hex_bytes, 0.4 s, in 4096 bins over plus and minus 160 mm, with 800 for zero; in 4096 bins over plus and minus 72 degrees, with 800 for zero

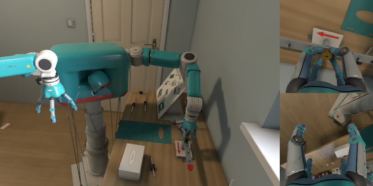R -327 449 634, 0 100 1, 98 0 20, 126, tips 0 -73 123, 72 0 123, 0 72 123, -72 0 123. L 284 675 746, 0 100 1, -80 0 59, 21, tips 0 17 123, 17 0 123, 0 -17 123, -18 0 123. Base. Camera 780, 2 49 87, 100 -5 0

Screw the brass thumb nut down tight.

8008008008008008000008008008008008008008008008008008008007FA7FA800802800A9AF3D8008008008098007F4800800800800800800800800800
